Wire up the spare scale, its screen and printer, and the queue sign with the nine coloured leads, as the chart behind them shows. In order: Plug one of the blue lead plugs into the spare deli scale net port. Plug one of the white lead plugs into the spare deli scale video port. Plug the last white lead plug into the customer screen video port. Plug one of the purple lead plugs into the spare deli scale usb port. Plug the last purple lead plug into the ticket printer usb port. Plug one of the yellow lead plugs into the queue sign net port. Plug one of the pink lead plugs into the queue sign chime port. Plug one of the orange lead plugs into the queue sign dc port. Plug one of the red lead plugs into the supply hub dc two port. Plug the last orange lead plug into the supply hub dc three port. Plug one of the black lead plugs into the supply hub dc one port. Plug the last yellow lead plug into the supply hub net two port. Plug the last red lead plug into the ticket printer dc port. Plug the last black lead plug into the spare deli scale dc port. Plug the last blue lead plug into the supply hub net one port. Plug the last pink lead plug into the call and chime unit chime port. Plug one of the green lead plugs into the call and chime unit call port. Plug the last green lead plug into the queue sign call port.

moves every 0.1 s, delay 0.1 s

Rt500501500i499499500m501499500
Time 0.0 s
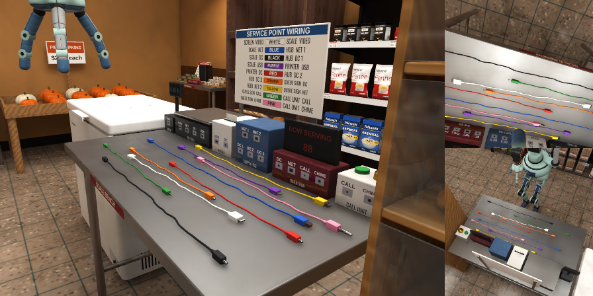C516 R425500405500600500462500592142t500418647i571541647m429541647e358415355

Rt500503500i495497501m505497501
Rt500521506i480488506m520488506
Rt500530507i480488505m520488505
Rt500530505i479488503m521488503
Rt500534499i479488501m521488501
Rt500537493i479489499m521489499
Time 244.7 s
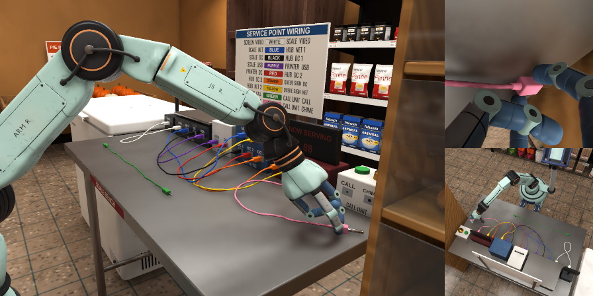C516 R554580402555581479575441471033t500529602i520512646m481511646e440497407

Ri492495500m509495500
Ri484490493m517490491
Ri483490490m517490490
Ri483491489m517491489
Ri481494489m519495489
Ri480498489m520498489
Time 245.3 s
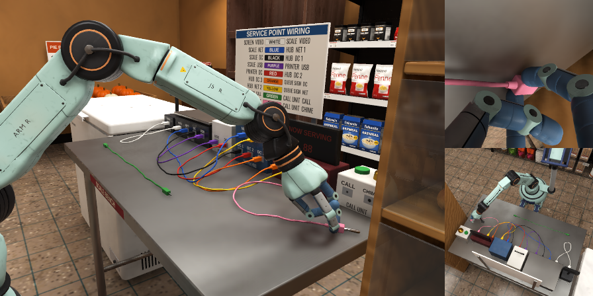C516 R554580402555581479575441471021t500529602i513503643m488502643e439497407

Ri479499489
hold
hold
R499489501500499500500
R499479502500497500500
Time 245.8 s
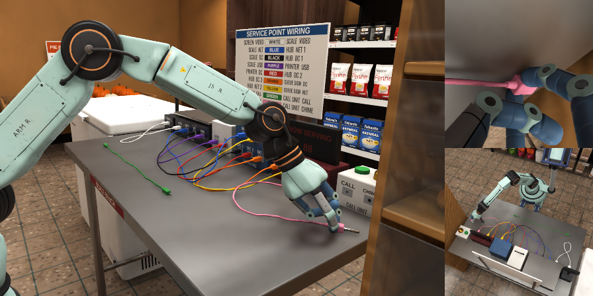C516 R554580402555581479575441471020t500529602i513503643m488501642e439497407

R503479502500491500500
R507484500500485501500
R507485498500483500500
R505484498500482499500
R504483497500482500500
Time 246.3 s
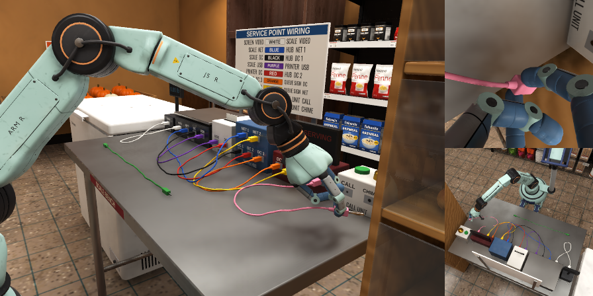C516 R556571403558581491580442487020t500529602i513504643m488501642e437494405

R504484496500482500500
R503484496500482500500
R503484496500482500500
R504486497500482500500
R506489499500482500500
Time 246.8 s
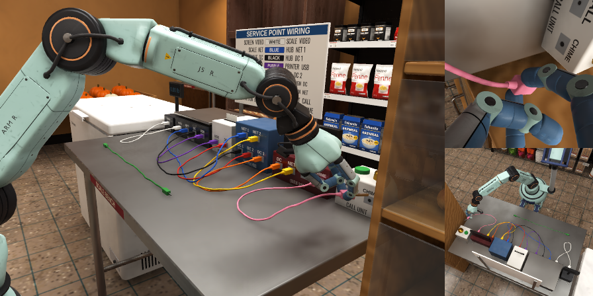C516 R557562402557581511580442514020t500529602i513504643m488501642e437493400

R507493502500482499500
R509497503500482499500
R512500506500482500500
R513503507500484500500
R508502505500490500500
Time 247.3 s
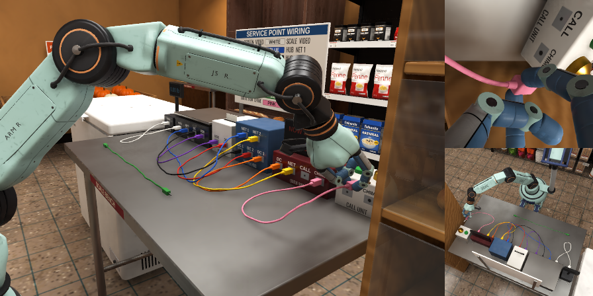C516 R561558404551581529570441541020t500529602i513504643m488501642e444499395

hold
hold
hold
R500511501501499499500
R500522503
